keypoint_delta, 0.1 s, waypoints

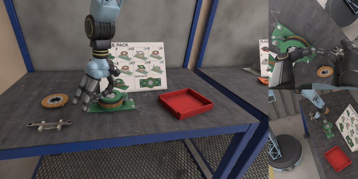R -129 341 537, -4 100 -5, -67 -6 -74, 8, tips 0 -17 157, 30 97 175, 0 15 160, -30 106 172. Base. Camera 447, 2 49 87, 100 -4 0

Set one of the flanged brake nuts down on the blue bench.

R533513460489500487500500499t500502499i500507496m500496498r500506496
